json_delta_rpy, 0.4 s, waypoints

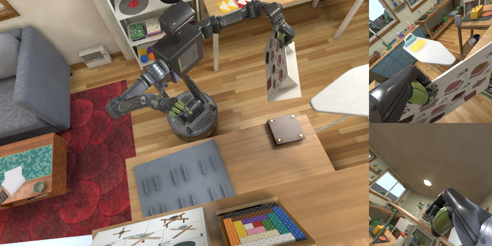R 478 -330 1381, 90 25 -35, 34 8 94, 0, tips 21 44 80, 17 48 125, 6 44 74, -10 40 67, -22 38 60. L 501 372 1192, 6 -13 -99, -82 -57 2, 0, tips 16 -35 124, 22 -48 125, 5 -47 125, -12 -46 121, -28 -48 109. Base. Camera 842 -559 2226, -37 19 -91, 70 70 -14

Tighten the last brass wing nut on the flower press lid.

{"right": {"position": {"x": 0.1, "y": -0.2, "z": -0.1}, "rotation": {"roll": 0.0, "pitch": -0.1, "yaw": 0.0}, "thumb": {"thumb_x": 0.4, "thumb_y": -0.2, "thumb_z": -0.5}, "index": {"index_x": 0.5, "index_y": -0.9, "index_z": 0.0}, "middle": {"middle_x": 0.2, "middle_y": 0.4, "middle_z": 0.0}, "ring": {"ring_x": 0.0, "ring_y": 0.0, "ring_z": -0.1}, "little": {"little_x": 0.0, "little_y": 0.0, "little_z": -0.1}}, "left": {"position": {"x": 5.6, "y": -9.8, "z": 38.4}, "rotation": {"roll": 0.8, "pitch": -1.1, "yaw": -11.2}, "thumb": {"thumb_x": 0.0, "thumb_y": -23.8, "thumb_z": -9.9}, "index": {"index_x": -2.7, "index_y": 14.3, "index_z": -6.7}, "middle": {"middle_x": 0.0, "middle_y": 7.9, "middle_z": -4.8}, "ring": {"ring_x": 0.7, "ring_y": 1.8, "ring_z": -0.3}, "little": {"little_x": -0.1, "little_y": -0.1, "little_z": 0.7}}, "base": {"forward": 0.1, "left": 0.2, "turn_left": 0.0}}
